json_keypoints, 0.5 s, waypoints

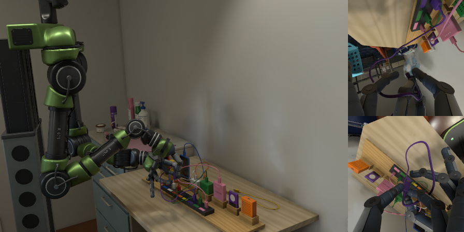R 442 -207 196, 34 2 -94, -85 45 -29, 51, tips 0 -12 146, 12 104 128, -12 9 143. L 440 -199 172, 54 -72 -45, 83 37 42, 66, tips 0 21 145, 12 -103 128, -12 -21 146. Base. Camera 147 -1555 748, 22 95 -23, 97 -23 -5
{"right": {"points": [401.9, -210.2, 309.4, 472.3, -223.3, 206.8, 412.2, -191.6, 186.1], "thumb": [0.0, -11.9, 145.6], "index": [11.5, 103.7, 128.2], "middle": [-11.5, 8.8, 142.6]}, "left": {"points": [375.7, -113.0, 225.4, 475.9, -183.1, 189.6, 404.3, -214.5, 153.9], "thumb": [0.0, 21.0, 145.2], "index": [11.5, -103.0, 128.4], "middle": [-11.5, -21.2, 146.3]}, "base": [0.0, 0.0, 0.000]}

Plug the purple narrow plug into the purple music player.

{"right": {"points": [404.6, -214.9, 313.3, 469.2, -225.0, 208.8, 421.2, -199.5, 192.1], "thumb": [0.0, 9.2, 135.1], "index": [11.5, 103.7, 127.0], "middle": [-11.5, -14.8, 128.9]}, "left": {"points": [359.7, -93.9, 230.6, 460.1, -163.7, 194.6, 388.2, -195.4, 158.9], "thumb": [0.0, 20.6, 145.1], "index": [11.5, -103.4, 128.0], "middle": [-11.5, -21.0, 146.2]}, "base": [-0.2, 0.0, 0.000]}
